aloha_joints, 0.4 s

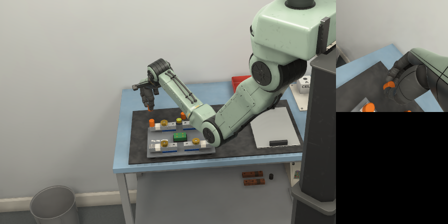R joints 8 29 84 -11 -76 17, 756 -108 124, 2 0 -100, 90 -43 1, 12, tips 20 39 148, 31 68 150, 8 71 150, -14 52 67. Torso joints 683. Base. Camera -502 911 1222, 61 -54 -58, -70 -71 -8
[0.132, 0.498, 1.458, -0.188, -1.323, 0.301, 0.10, 0.020, 0.039, 0.148, 0.031, 0.068, 0.150, 0.008, 0.071, 0.150, -0.014, 0.052, 0.067, 0.683, 0.000, 0.000, 0.000]

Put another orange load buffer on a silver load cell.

[0.010, 0.329, 1.770, -0.250, -1.499, 0.375, 0.00, 0.022, 0.060, 0.141, 0.029, 0.058, 0.146, 0.007, 0.060, 0.145, -0.014, 0.052, 0.067, 0.683, 0.000, 0.000, 0.000]
